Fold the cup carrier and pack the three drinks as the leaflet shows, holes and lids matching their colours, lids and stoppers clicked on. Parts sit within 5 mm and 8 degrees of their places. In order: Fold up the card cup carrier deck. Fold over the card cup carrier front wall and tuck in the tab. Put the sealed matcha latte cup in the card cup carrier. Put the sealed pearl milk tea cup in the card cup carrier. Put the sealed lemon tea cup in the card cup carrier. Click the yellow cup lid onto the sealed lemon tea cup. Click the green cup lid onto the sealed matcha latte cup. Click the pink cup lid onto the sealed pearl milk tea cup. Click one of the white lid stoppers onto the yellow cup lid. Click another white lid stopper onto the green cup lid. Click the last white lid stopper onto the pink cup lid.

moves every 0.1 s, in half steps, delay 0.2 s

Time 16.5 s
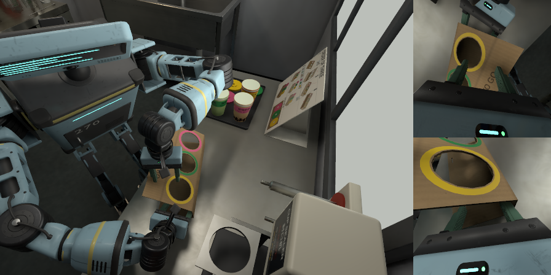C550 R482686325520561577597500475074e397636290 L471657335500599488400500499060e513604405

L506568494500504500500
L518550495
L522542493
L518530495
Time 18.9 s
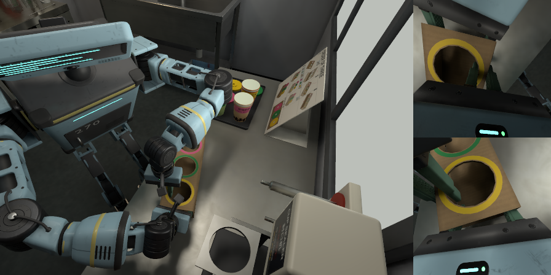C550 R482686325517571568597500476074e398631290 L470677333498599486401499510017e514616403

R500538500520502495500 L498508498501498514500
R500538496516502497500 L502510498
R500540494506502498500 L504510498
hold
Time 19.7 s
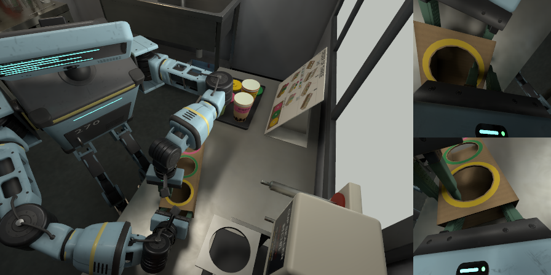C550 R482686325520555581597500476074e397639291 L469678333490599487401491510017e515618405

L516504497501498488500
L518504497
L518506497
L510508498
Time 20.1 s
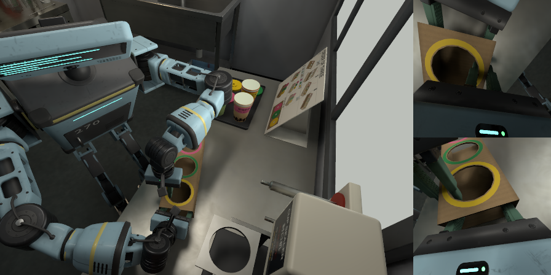C550 R482686325520555581597500476075e397639291 L469678333496599485401498510018e514617404

R496540498 L506512498
L504518498
L500520500
hold
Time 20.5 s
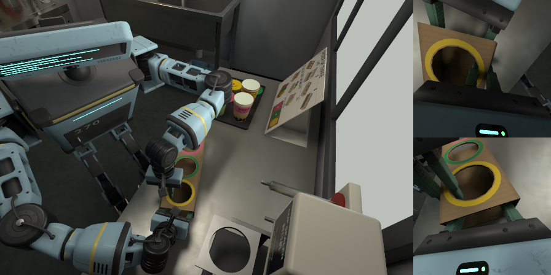C550 R482686325520555581597500476074e397639291 L470679333498599485401499510017e514617404

hold
R498522498496500502490 L500510500502498500540
R498508496500500500490 L500504500502498500540
R498500496502500500490 L502500498500498498540
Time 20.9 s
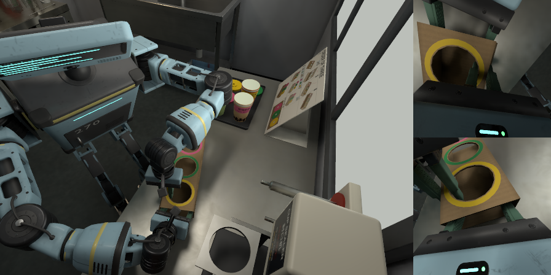C550 R482686325520555581597500476075e397639291 L470679333498599485401500510017e514617403

R496496494502500500490 L502492498500500498540
R497492484 L500484500500500500540e500484502
R497492468 L500472498500500500540
R496488452496500500500 L500456498500500500530
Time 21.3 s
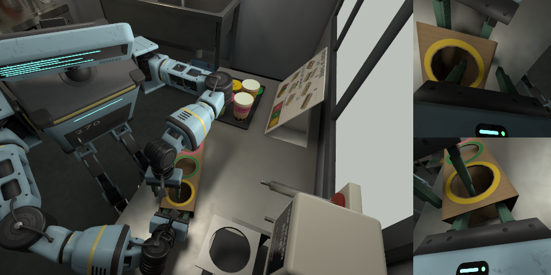C550 R481685324520553582597500476055e396640290 L470679333499599486400500510073e514617403

R490484444494498500500 L500444500
R472480445488498503500 L502442504500494500500
R452478452482500505500e455456464 L506448510500488502500
R430476459476500505500 L513456531502478502500
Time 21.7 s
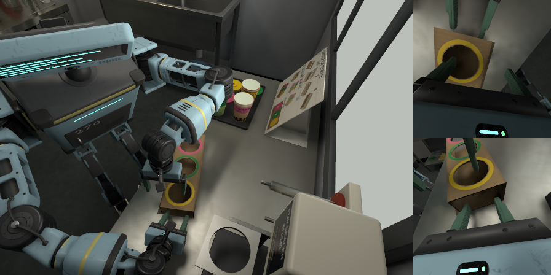C550 R480682313520556581597500476055e396638290 L470669333499599486400500510110e513611404

R415476466474500507500 L522464551502468502500
R409476472476500507500 L526472559502464502500e522476557
R409478476478500507500 L527478563502462504500
R415484478480500505500 L527480563502462504500
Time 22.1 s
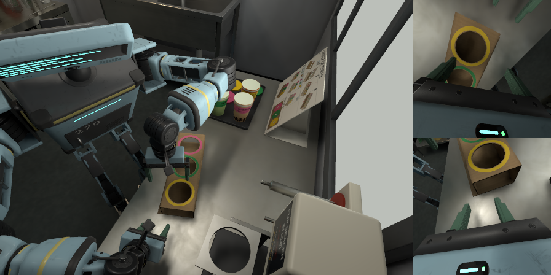C550 R464677305517570569597500476055e382627281 L473659341500599486400499490110e516606410

R427488481482500505500 L527482565502462502500
R449492486486500505500 L527484565502462502500
R470496491490498504500 L529484565502462502500
R486500495 L529484565502462504500e509490570
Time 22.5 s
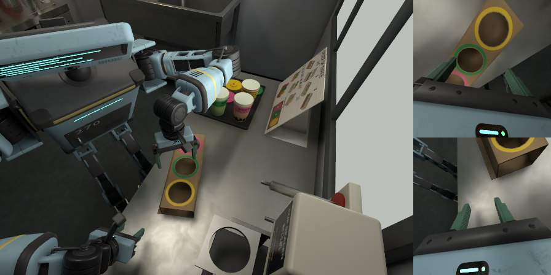C550 R447673300515580558597499475055e364619275 L479655355502599487407497462110e520603424

L529486565502464504500
L527486567502464502500
L527488567502462502500
L529488565502462502500
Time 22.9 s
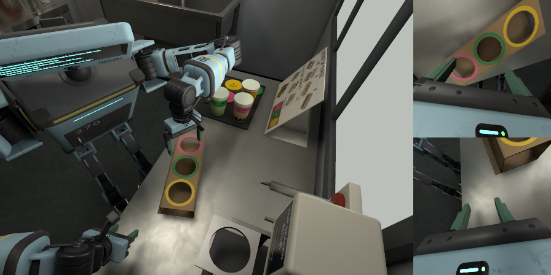C550 R444673299514582556597500476055e360617275 L486652369503599489422495438110e522602440

L529488565504462504500
L527488567502462504500
L527488567502464502500e487506576
L529490567502464502500
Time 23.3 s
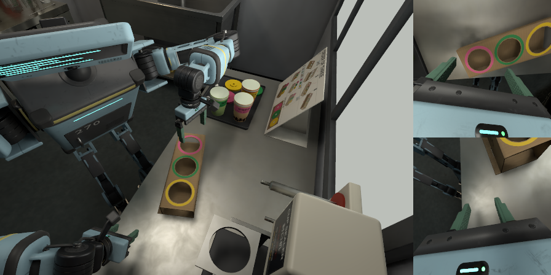C550 R444673299514582556597500476055e361617275 L492649384503600491443495418110e522603456

L529490565502462502500
L527492567504462502500
L527492567504462502500
L529492567502462502500
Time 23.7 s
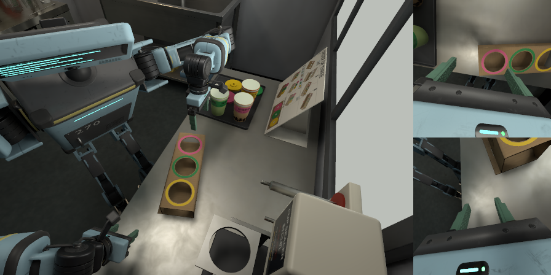C550 R444673299514582556597500476055e361618275 L498647399504600493469495405110e519606472

L529492567502462502500
L527494567502462504500
L527494567502464504500
L529496567502464502500
